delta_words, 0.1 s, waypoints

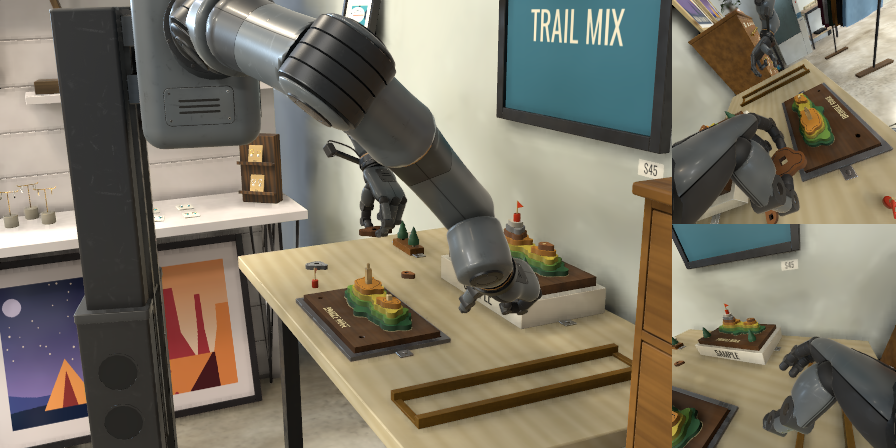R 222 446 1129, -24 74 63, 94 0 35, 64, tips 17 6 124, 27 87 125, 6 87 125, -13 41 66. L 66 452 1525, -15 99 -6, -50 -2 86, 21, tips 17 -20 108, 26 -71 109, 6 -45 64, -13 -42 57. Base. Camera 566, -1 27 96, 100 3 0

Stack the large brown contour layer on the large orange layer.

R right 0 tipaway 0 close 1t500499500i500500500m500500500r500500500 L left 5 near 33 ccw 19 close 15t501493498i500508498m500500500r500501500 B500500500
